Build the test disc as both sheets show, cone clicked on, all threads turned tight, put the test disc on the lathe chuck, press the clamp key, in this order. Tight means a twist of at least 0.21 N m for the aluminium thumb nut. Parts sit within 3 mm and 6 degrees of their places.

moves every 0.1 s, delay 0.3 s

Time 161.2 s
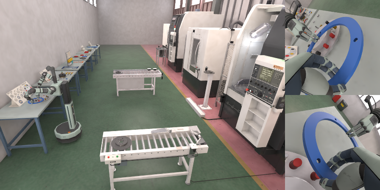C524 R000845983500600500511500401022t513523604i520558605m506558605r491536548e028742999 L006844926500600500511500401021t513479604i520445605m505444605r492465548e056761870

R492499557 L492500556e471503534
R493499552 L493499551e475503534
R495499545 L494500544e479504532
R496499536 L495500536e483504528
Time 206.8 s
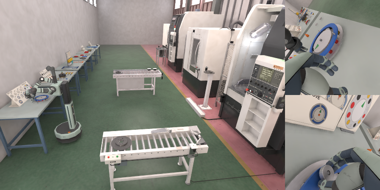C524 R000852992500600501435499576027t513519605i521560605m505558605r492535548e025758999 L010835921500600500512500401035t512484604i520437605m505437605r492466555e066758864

R501499501499448500500r500499503
R501499500499447500500i499499500m500501500r500499505
R500500500500447500500i499500500r500498505
R500499501500447500500r500499505
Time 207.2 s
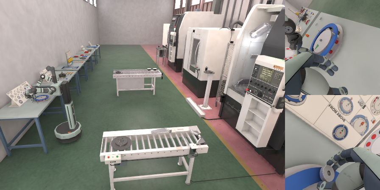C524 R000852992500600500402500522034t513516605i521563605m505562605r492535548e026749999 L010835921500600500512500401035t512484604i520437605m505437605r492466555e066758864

R500499501499447499500r500500503
R500499501499447499500
R499499501499447500500
R500499501499447500500r500500501
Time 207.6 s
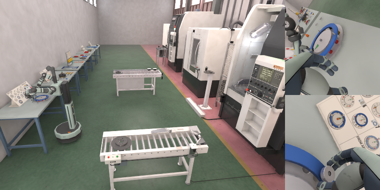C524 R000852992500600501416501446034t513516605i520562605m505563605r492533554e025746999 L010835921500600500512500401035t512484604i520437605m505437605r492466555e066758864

R500500501500447500500
R500500501500447500500
R501500501500447500500
R501499501500448499500
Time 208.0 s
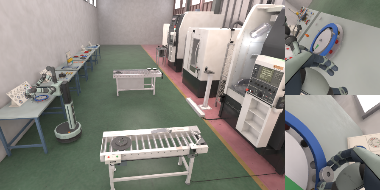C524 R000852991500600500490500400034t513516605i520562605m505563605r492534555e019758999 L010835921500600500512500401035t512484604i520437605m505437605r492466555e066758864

R501499501500450499500e490561484
R502500503500456500500
R503499502500464500500
R503499501501476500500
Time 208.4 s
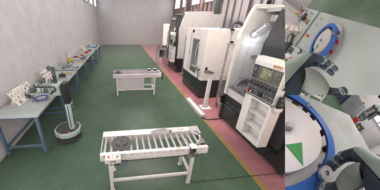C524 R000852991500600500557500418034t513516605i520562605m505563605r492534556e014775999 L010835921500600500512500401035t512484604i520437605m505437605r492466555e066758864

hold
hold
R503499502500500500500
hold
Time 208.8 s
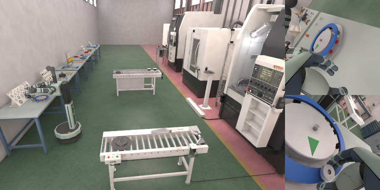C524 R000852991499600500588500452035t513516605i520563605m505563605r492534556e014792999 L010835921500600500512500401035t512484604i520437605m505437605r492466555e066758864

Rt500501500
R503498500500501500500t500505500i500496500m501497500
R503498500500502500500t500506500i500493500m501493500
R503498501500502500500i500495500m500490500
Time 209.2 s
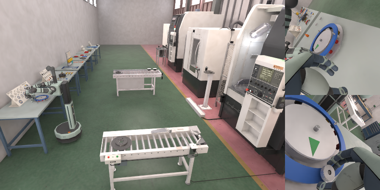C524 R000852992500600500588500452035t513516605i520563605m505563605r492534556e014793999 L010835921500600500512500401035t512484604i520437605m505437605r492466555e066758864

R503499501500502500500t500505500i500501500m500495500
Rt500501500i500498500m500499500
R502499502500501500500t500511497i499494499m500497498r500500499
R502499502500507500500t501519494i499489497m500492496r500500497
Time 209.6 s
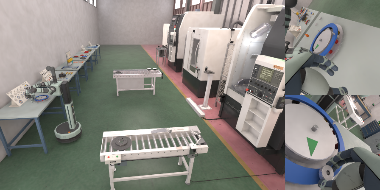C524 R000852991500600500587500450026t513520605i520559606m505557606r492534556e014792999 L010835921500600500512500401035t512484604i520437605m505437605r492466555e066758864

R502499502500517501500t502523492i498487496m499489495
R502499501500530501500
R503499500500542500500i498487497m499489496r500500498
R503499500499549500500r500500498
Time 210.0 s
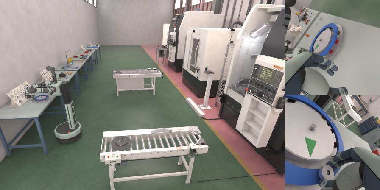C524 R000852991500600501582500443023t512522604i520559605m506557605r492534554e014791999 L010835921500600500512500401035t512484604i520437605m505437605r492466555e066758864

R503499500499551500500t504523492r500500498
R503499500500552500500
R503500499500552500500t505523492i499489497r500500498
R503500499500552501500
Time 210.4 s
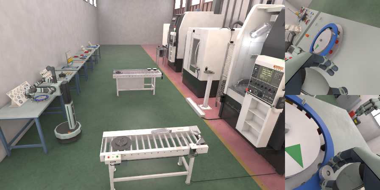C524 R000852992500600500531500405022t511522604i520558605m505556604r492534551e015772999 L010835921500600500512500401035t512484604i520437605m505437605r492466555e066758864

R503500499500552501500
R503500499500552500500i498489497r500501498
R503500498500552500500
R502500498501552500500
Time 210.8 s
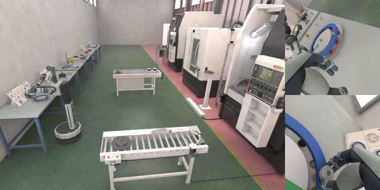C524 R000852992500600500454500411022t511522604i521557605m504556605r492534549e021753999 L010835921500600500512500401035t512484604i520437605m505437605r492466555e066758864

R502500499501552500500
R502500499500553500500t506523492r500501499
R502500499500553500500
R502500499501553500500
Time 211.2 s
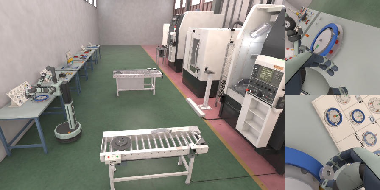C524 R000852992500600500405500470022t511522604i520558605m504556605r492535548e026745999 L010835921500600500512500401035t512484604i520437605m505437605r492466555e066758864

R501500499501553500500e496527467
R501500499500548500500e491532479
R501500500500539500500
R502500500500525500500e494523490
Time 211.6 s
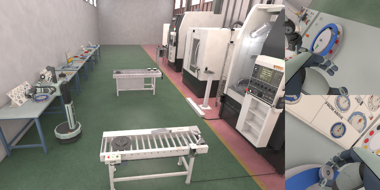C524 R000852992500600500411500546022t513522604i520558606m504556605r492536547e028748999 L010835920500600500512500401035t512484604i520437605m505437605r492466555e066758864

R502500500500511500500
hold
hold
Rt503520494i498489497m501493498
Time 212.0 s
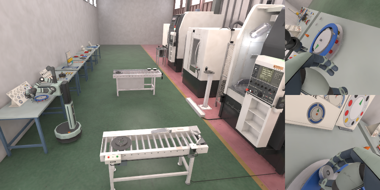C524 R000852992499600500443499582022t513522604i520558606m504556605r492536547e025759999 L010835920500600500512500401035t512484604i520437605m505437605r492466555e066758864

Rt502517495i498491497m501494498r500501500
R501500500
R500501500
hold
Rt502519494i499489497m500492497
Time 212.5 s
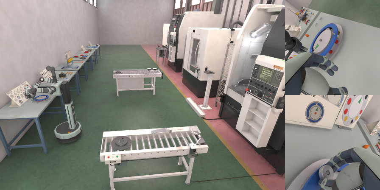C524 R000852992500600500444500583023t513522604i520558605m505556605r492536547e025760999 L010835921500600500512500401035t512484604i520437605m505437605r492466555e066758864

Rt503521493i499488497m500491497
Rt503523492i499487497m500490497
Rt502516495i499491498m500493498
R500500500500499500500t501505499i499498499m500498499
R500500500500498500500t500499500i499501500m500501500
R500500500499497500500
R500500500499496500500t500499500i500501500m500501500
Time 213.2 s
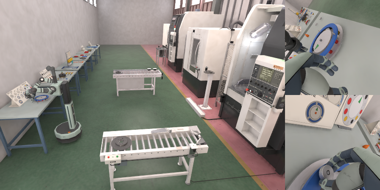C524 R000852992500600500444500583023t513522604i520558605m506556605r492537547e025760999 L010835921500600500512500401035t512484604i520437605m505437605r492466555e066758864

R501500500500489500500i500501500m500501500
R501500501500479500500t501497500i500504500m500503500
R501499502500466500500t501496500m500504500
R501499502500455500500t500497500m500503499
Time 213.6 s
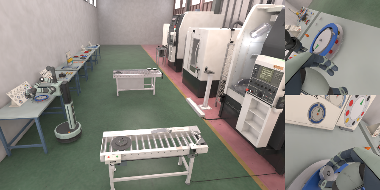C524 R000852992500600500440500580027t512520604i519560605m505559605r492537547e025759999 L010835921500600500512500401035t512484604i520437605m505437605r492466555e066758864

R501500501499450500500t500498500i501500500r500499503
R500500501499449500500i500499500r500499504
R500499501499448500500i500499500m500500501r500499504
R500499501499448500500m500500501r500499504
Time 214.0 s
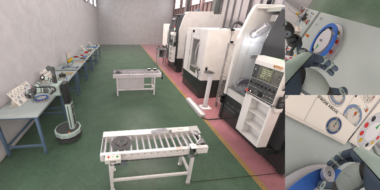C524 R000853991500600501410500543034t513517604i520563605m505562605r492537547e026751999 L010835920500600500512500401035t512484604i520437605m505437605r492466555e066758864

R500499501499448500500r500499504
R500499501500447500500r500499504
R500499501499447500500
R500500502499448500500
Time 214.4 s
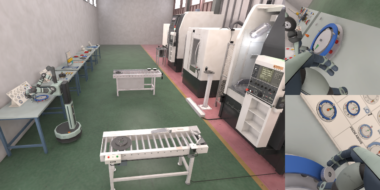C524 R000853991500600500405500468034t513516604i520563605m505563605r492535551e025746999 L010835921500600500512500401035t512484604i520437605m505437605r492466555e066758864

R500500502500448500500
R500500502500450500500
R501500502500457499500
R501500502500469499500
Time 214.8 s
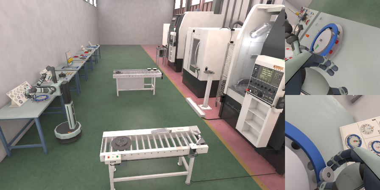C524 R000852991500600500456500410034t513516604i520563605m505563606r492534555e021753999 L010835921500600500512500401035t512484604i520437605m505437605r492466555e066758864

R501499501500484500500
hold
hold
R502500501500500500500
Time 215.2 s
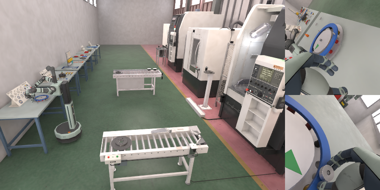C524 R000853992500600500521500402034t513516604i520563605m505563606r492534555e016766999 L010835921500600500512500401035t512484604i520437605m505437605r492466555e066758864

hold
Rt500502500i500498500m500497500
R501499500500502500500t500505500i500494500m500494500
R501498500i500495500
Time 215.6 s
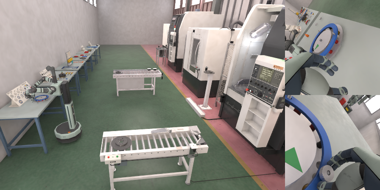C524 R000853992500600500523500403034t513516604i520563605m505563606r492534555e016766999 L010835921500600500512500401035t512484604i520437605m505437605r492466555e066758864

R502498500500502500500t500505500i500495500m500494500
Rt500499500i500500499m500494500
Rt501511498i499494499m500495498r500500499
R501499501500503500500t502522493i499489497m499491495r500500497
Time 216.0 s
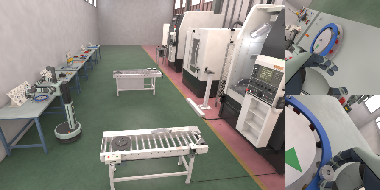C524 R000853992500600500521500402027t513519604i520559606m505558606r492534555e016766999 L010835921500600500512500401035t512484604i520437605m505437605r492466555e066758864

R501500501500512500500
R501499501499523500500t502522493i499489497m500490496
R502499500499537500500m500491497r500500498
R502499500500546500500t504521493r500500498
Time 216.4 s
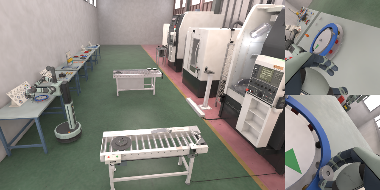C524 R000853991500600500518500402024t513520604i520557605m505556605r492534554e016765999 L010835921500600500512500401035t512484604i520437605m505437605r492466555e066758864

R502499500501547500500t505523493i498489497r500500498e511476501
R502500500501545500500t506525491i498487496m500489496r500500498
R502500499500541501500t507528489i497486496m500488495r500500498
R502500499500537501500t508529488i497485495m500487494r500500498
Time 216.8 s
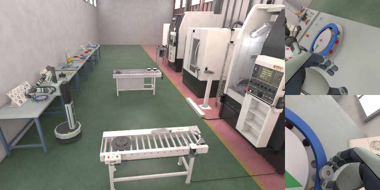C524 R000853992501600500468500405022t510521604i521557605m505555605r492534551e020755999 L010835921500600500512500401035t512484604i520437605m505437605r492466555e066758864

R502500499500532500500r500501498
R502500499500528500500
R501500499500525500500
R501499500500521500500t511528488m499486494r500501499
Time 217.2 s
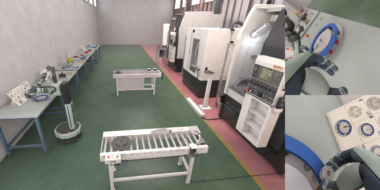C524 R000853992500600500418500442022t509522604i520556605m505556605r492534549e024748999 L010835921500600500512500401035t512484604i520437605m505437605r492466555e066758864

R501499500500517500500t513529488
R501500500500513500500
R501499500500508500500
Rt515529488
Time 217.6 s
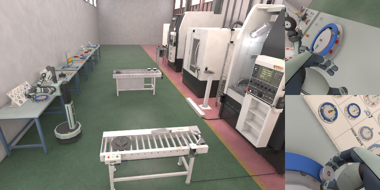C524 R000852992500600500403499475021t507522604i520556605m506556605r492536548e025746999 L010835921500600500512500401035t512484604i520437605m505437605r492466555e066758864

R501500501500497499500
R501500501500491500500
R501499500500487500500
R501499500500487500500
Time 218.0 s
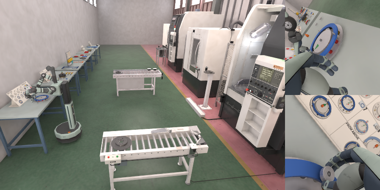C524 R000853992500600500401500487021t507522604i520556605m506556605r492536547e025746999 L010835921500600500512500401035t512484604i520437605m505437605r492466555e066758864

R501500500500492500500
hold
hold
Rt508522493i498489497m499491497
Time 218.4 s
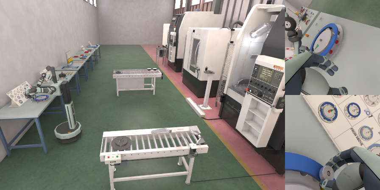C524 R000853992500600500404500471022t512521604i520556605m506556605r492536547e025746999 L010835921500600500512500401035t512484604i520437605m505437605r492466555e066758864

Rt502507499i499497499m500497499
R502501499t500499500i500501500m501500500
Rm501501500
R502500500t501500500i500501500m500501500
R502499500t501500500i500501500
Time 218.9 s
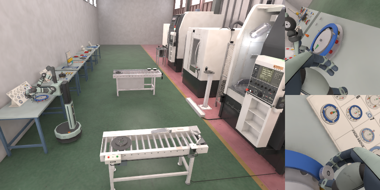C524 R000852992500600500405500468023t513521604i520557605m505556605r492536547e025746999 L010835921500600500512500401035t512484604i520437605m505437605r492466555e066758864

R501494500t501497500i500503500m500503500
R501487501t501494499i500506500m500506499r500499503
R502477506500498500500i500505500m500506499r500499504
R504471513500496500500t500498500i500502500m500503500r500499504
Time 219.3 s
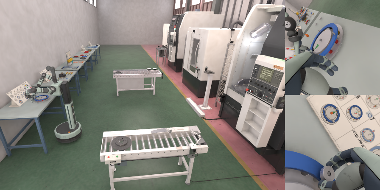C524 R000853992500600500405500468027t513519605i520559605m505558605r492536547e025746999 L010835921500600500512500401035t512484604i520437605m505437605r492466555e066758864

R507476531500495500500r500499505
R510485550500493500500t499502501r500499504
R512494561499492500500r500499504
R512498565499492500500
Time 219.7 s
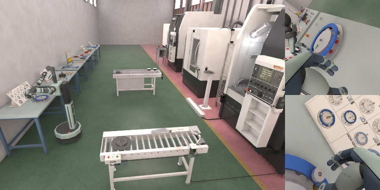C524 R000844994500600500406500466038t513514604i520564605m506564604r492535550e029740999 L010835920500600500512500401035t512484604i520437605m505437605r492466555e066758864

R513500565500493500500
R514500565500493500500
R513499564500492500500
R513499564500492500500e523510538
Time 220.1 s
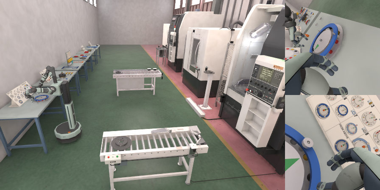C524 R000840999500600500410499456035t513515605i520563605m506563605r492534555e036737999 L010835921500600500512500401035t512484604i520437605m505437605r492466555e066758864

R513500565501493500500e522511534
R513500565501493500500
R513499564500493499500
R513500564500493499500
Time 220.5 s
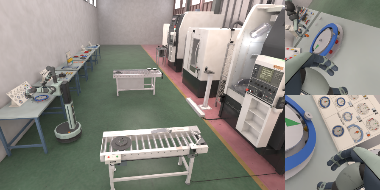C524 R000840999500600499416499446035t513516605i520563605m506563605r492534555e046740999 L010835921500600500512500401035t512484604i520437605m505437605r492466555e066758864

R513500564500492500500
R513499564500492500500
R514499564500493500500
R514500562500493500500
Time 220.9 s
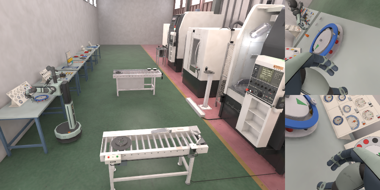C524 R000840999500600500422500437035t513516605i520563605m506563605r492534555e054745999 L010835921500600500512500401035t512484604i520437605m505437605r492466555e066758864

R512504553500493500500
R509508542501493500500
R506512526501494500500
R503513511500496500500
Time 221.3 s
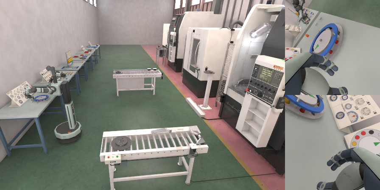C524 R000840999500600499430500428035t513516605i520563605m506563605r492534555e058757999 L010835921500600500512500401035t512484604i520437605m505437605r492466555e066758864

R502508502
hold
hold
hold
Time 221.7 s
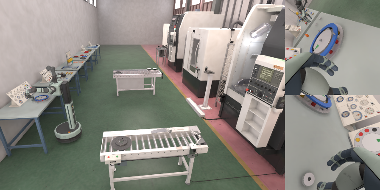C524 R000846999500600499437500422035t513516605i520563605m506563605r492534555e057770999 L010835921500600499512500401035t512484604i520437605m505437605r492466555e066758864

hold
hold
R501498498
hold
R501498498
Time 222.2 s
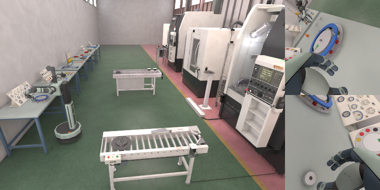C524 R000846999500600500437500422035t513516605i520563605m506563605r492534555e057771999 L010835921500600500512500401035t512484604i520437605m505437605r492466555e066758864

hold
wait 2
R501508499t500497499i500503500m500503500
R502518499
R502524499t500497500
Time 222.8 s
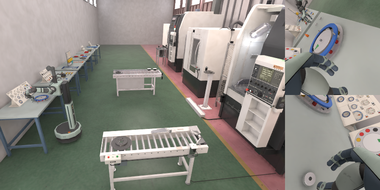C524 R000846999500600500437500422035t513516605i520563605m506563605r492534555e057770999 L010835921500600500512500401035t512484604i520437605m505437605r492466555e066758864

R502525499
R502522499
R501518499
R501513499
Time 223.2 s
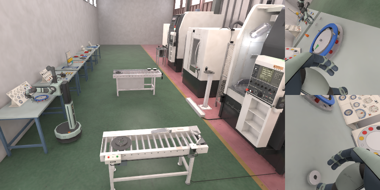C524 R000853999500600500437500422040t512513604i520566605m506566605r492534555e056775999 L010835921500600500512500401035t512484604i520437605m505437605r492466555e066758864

R502508499
R502503499
hold
hold
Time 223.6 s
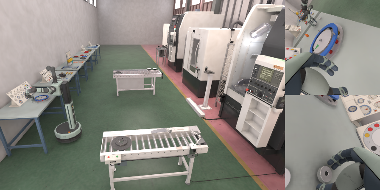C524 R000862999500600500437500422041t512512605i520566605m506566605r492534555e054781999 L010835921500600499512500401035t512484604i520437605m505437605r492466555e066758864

hold
R501499498t500505500i500497500m500497500
R500500497t500508500i500493500m500493500
Rt500511500i500490500m500490500
Rt500511500i500489500m500489500
